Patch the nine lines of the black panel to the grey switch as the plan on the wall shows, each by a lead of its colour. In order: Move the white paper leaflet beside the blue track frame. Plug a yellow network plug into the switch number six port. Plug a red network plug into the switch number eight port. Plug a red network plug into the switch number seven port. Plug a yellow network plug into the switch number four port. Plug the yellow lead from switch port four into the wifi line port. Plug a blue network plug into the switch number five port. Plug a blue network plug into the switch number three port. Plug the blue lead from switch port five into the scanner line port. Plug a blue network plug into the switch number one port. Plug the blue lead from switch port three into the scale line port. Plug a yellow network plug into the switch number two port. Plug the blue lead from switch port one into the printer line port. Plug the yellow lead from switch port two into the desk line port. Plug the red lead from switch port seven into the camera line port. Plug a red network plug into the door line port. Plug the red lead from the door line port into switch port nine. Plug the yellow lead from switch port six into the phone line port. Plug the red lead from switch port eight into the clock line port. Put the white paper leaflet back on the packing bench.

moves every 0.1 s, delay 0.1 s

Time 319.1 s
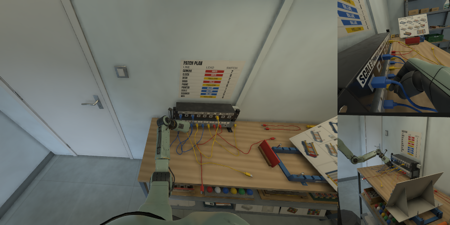C541 R531677413518574565595504469000t509561643i524553646m507553582r486549576e489652298 E457541

hold
R501503505t509493504
R501501501t508489505i498510503m500500503r500499501
R501500501t507482505i497518504r500499503
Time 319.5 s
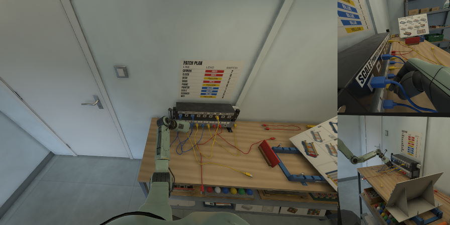C541 R530677412518574565595504469000t509561643i524553646m507553583r486549576e489653297 E457541

Rt507477505i497523504m500500503r500499504
Rt508477506m500500503r500500503
R501502499t511488504i497514505m500500503
R502498494t508492502i497517505
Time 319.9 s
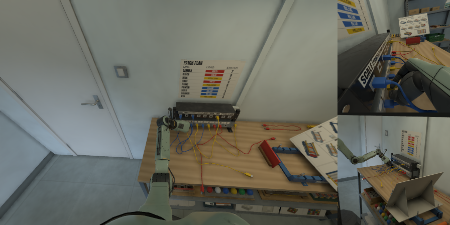C542 R530676412517573566595505470000t516539648i523562646m507553587r486548580e489653296 E457541

R501491488499500499500t506491501i496523505m500500502
R499483477t503491500i497522503
R496475467498499499500t500497500i499503501m500499501
R493474458497497499500t499497499i500497499
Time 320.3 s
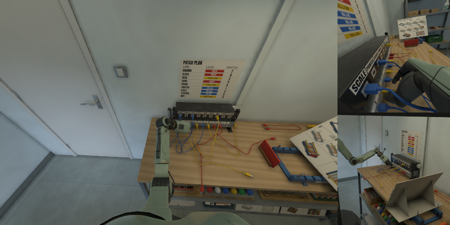C542 R529671404518574565595504470020t524530649i520585651m508553590r486548580e488656292 E457541

R491476454497496499500t498496499i500497499
R487481460496496500500t497499499i500500499
R480485472495497501500t497503500
R470489489493497502500
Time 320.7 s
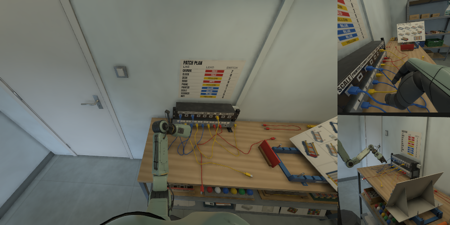C542 R524661386514577562597502476020t521527648i520581650m508552590r486548580e487662281 E457541

R461491505492497502500
R455493518493497502500
R454496527493496501500
R457503532494492500500
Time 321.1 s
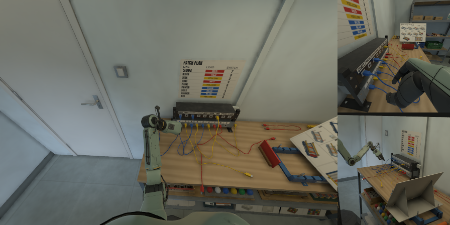C542 R507658389510583555598502480017t520531649i520581650m508552590r486548580e482658287 E457541

R461509535496489500500
R464515537497488500500
R466518537498488500500
R464517535497488500500
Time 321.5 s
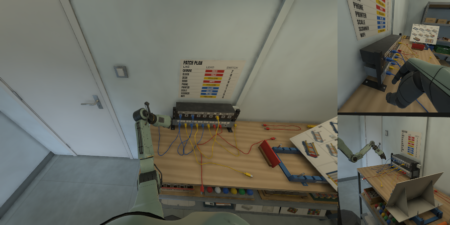C542 R489662405503587549600500495017t520531649i520581650m508552590r486548580e475651297 E457541

R463514532497488500500
R470516525498490500500
R479521517499492500500
R488523509500494501500
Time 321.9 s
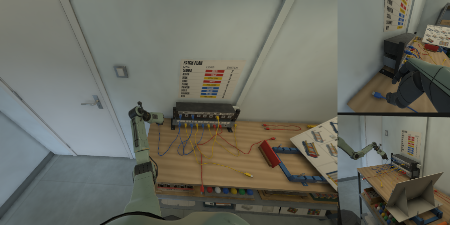C542 R475670417496589545599499510017t520531649i520581650m508552590r486548580e470644304 E457541

R496521503
R500513500
hold
R501500500500500500500
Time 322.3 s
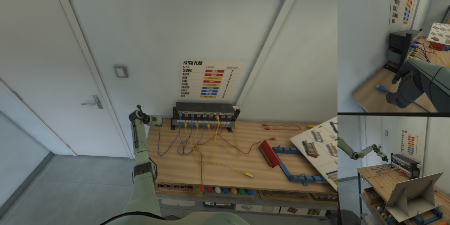C542 R473677419494589545599500514017t520531649i520581650m508552590r486548580e470645304 E457541

hold
R501501501
R502505508
R504511516
R506517521500501500500
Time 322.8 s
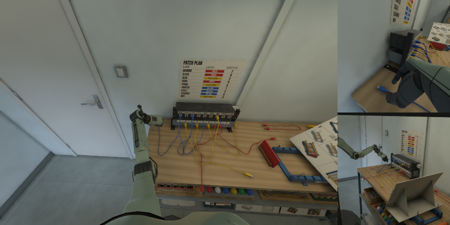C542 R474679421494589545599500514017t520531649i520581650m508552590r486548580e470644305 E457541

R507522522500502500500
R505521516
R502519508
R501515503
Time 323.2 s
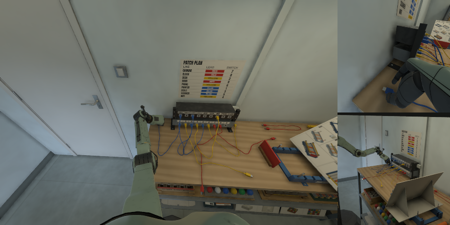C542 R476688429495589545599500512017t520531649i520581650m508552590r486548580e470637312 E457541

R501512501
R500506500
hold
Rt499503500i500496500
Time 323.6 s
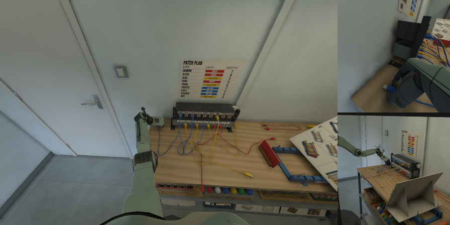C542 R476691430494589545599500512017t521531649i520581650m508552590r486548580e470635313 E457541

Rt499505500i501495500
Ri501495500
Rt499505500i501495500
Rt499505500i500495500
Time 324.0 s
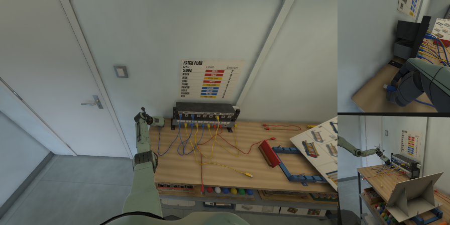C542 R476691430494589545599500512011t521534649i521576650m508552590r486548580e470636313 E457541

R501502500t499505500i500495500
Rt498506500i500495500
Rt499507499i501495500
Rt498503499i500498500
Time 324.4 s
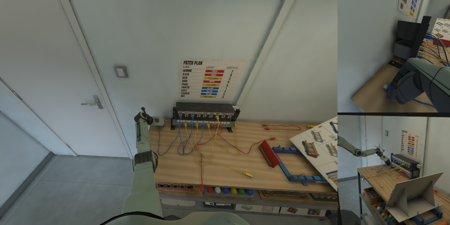C542 R476691430494589545599500512005t521538650i521571651m508552590r486548580e470635313 E457541

Rt500515495i502487495m500500498r500500498
Rt502527490i505474489m500499496r500500496
Rt503536484i507467483
Rt503535485m500500496r500500496
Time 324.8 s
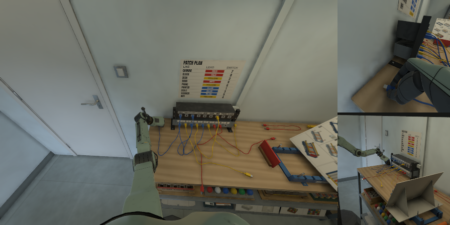C542 R476691430494589545599500512001t521540649i522569650m508552587r486548577e470635313 E457541

Rt503535485i507467483m501500496r500500497
R500498500m501500496r500500497
R500492500m500500496r500501497
R501481499500501500500t503532487i506469485m500500496r500501497
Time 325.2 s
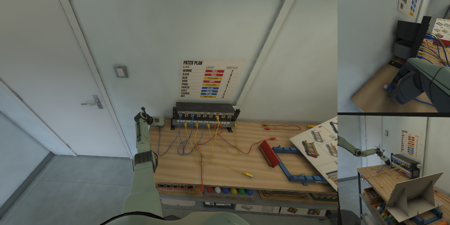C542 R476691430494589545599500512000t521541649i522569650m509552582r486549573e470635313 E457541

R504469496t502525491i504476490m500500496r500501497
R509466489501502501500t501518494i503483493m500500496r500501497
R516472480502504502500t502522493i504479492m500501497r500501497
R521475474501505501500t503527490i505474489r500501498
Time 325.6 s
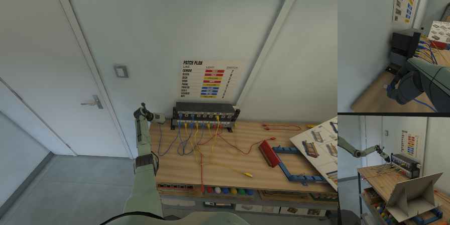C542 R479678426495588546600501509001t520541649i521569650m508552577r486550569e471638311 E457541

R524472470499506500500t503530488i505470486m500502499r500502499
R526468469498507500500t504533486i506467484
R528466472497506501500t504534485i506466483
R531464475496505501500
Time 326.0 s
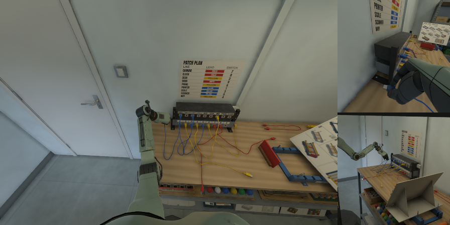C542 R490665413498589546600502501001t520541648i523569650m508554576r486552567e475646304 E457541

R534465477495504501500i506465483
R536467480497503501500
R541471484500504499500
R546479489501505497500
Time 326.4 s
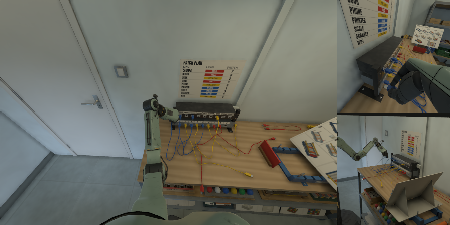C542 R505650404498590543600504495001t519542648i521570650m508554576r486552567e481646305 E457541

R550487496502505496500t506533486
R549497502502505497500t506531487i506467484
R542508505501504499500t505525490i505473488r500500499
R530516507500503499500t506529489i506470486
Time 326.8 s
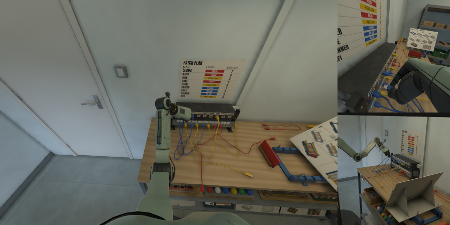C542 R526646402505589545599501488001t520541648i522570650m508554576r486552567e489645305 E457541

R515519507t506532487i506467484
R505516505t506534486i507465483
R501508502t505532487i506468485
Rt505525491i505474489m500500499
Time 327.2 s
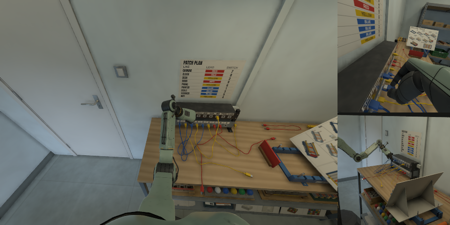C542 R533653405506589544599500486002t520541649i521569650m508554576r486552567e493646305 E457541

Rt504517495i503481493m500501498
Rt504515495i503483494m500500499
Rt503516495
Rm500499501
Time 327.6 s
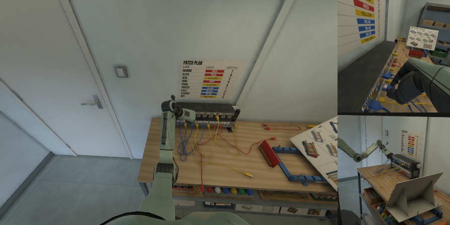C542 R533653405506589545599500486003t522540649i521569650m508555574r486552567e493646305 E457541

R499499500
hold
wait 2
R499502504500497498500
R498504507500495496500
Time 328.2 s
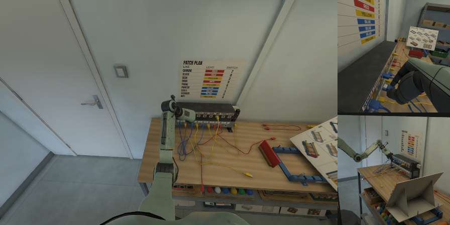C542 R533653405506589545599500486003t522540649i522569650m508554575r486552567e493646305 E457541

R499503507500496497500
R500501507500497499500
R500500508500499499500
R500500508
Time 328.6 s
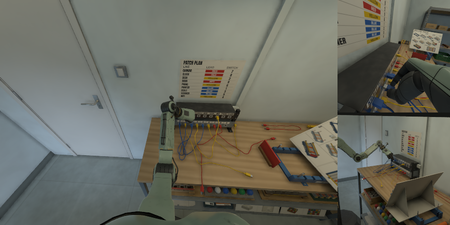C542 R532654408507589545600496492003t522540649i522569650m508554575r486552567e493646305 E457541

R500500508498502500500
R500499508497503501500
R500500506t502518494i503481493r500500501
Rt503521493i504478491
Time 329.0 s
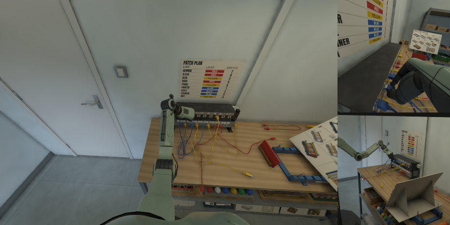C541 R533654412508590542599496490002t521540649i522569650m508554575r486552567e493642309 E457541

Rt504525491i505475489
Rt504528489i505472487
Rt505531487i506469485
Rt505534485i507466483
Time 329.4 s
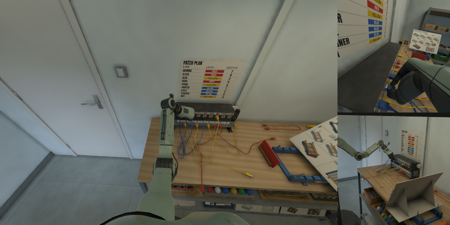C542 R533654412508590542599496490002t521541649i522569650m508554575r486552567e493642309 E457541

Rt505534486
hold
hold
R500501504t506538483i508462480
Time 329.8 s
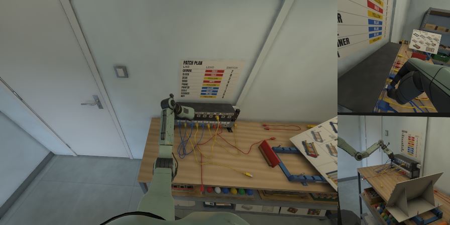C542 R533654412508590542599496490001t520541649i522569650m508554575r486552567e493642309 E457541

R500501505499500499500t507540481i509460478
R500501506t507541480i509459477
R500501506500500500500
R500502506
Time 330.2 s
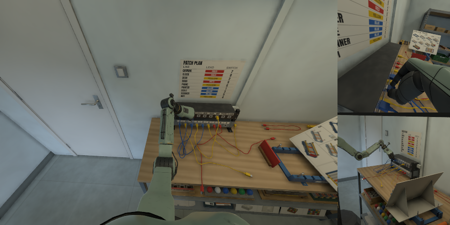C541 R533654413509591541599495489001t519541648i522569650m508554575r486552567e493641311 E457541

R499502505t506531487i506468484
R499502502t503511497i502488496
R499502499t500499500i499500500
R499502498t500499500i499500500
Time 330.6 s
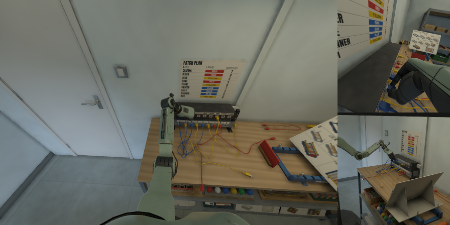C541 R533654413509591541599495489002t519541648i522570650m508554575r486552567e492641311 E457541

R499502497i500500499
R499502492t500499500
R499501486t500497500i500502500
R498500486t500496500i500503500
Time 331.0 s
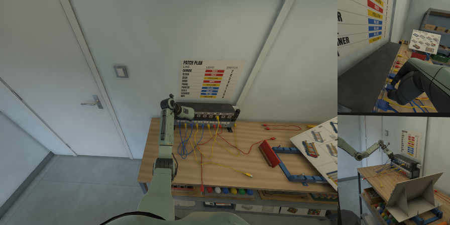C542 R532655410509591541599495489005t519539649i521572650m508554575r486552567e492643308 E457541

R498500489t500498500
R499500495m500500502r500498505
Rt500501500m500499508r500499506
Rm500499506r500499506
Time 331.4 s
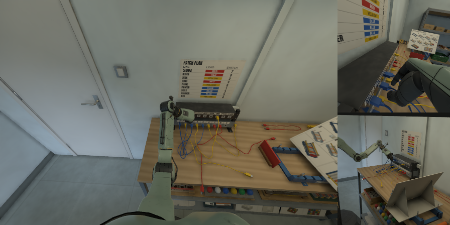C542 R532655406509590542599495489009t519536649i521575650m508554576r486551569e492646305 E457541

R501499500t501504500i500497500m499499511r500498508
R501499499t500505500i500495500
R500500499i500495500
Rt500504500i500495500
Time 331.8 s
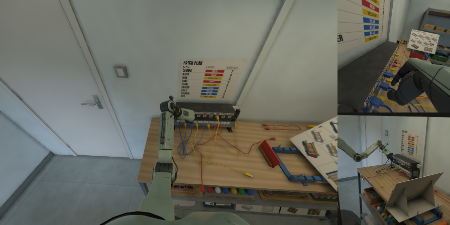C542 R532655406509591542599495489004t519540649i521573650m508552588r486549579e492646305 E457541

Rt500504500i500495500
Rt500504500i501495500
Rt500504500i501494500
Rt500504500i500498500
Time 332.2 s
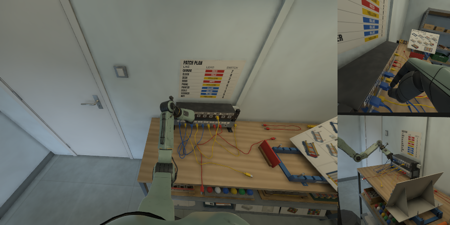C542 R532655406509591541599495489000t519544649i522567651m508552589r486549580e492646305 E457541

R499500505t500505500i500500499
R498500513t501508498i502490497
R497500518t502510497i502489497m500500498r500500498
R497500520501499500500
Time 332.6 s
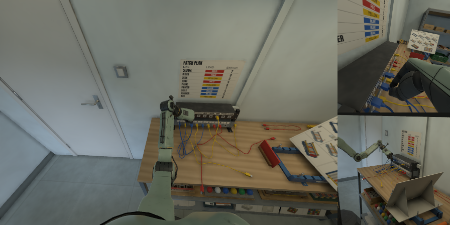C541 R532654408509591541599495489000t516546649i522565651m508552589r486549580e492644307 E457541

R497502520i502488496m500500498r500500498
R496502520
R497503520
hold
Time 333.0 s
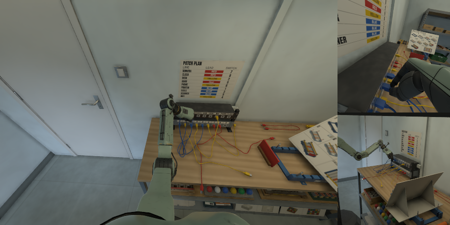C541 R532654411509591540599495488000t516548648i521568652m508552587r486549577e492642312 E457541

hold
hold
hold
hold
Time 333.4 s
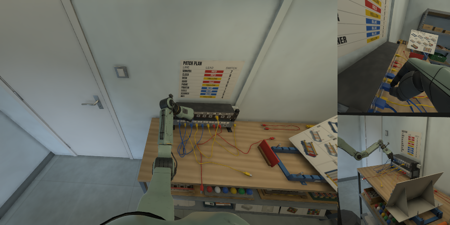C541 R532654411510591540599495487000t516548648i521568652m508552587r486549577e492642312 E457541

hold
R500503509t504506498i502487496m500500499r500500499
R502504499t504499500i501494498m500500501r500500501
R502504498t503493500i500504499m500500502r500500502
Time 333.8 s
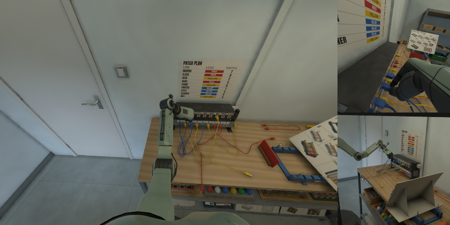C541 R532654410509591541599495488000t517547648i522567651m508552586r486549577e492643310 E457541

R500502498t501500500i500499499m500500503r500500503
R501494496t501498500i500502499
R503486493499499500500t500496500i499505499
R508483487497496499500t500491500i499509499
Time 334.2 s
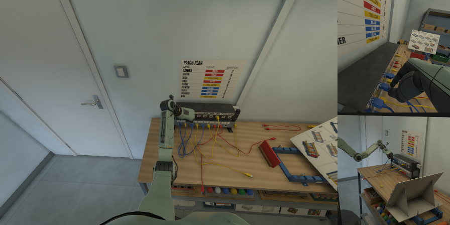C542 R533653407509590542599495490000t519544649i522568650m508552589r486549580e492645306 E457541

R514486482495493497500t500499500i500502500
R522493477492490496500t500498500i500502500
R527501474490488495500t500496500i499504500
R530506472489487495500t500491500i499508500
